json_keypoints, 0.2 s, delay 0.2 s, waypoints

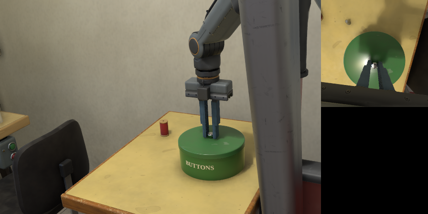R 388 510 105, 0 0 -100, 0 -100 0, 20. Camera -600 71 629, 79 49 -37, 49 -87 -9
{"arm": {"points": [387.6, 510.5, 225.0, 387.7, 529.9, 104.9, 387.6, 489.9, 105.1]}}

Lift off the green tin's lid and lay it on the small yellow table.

{"arm": {"points": [387.7, 510.1, 247.4, 387.7, 520.1, 127.4, 387.7, 500.1, 127.4]}}
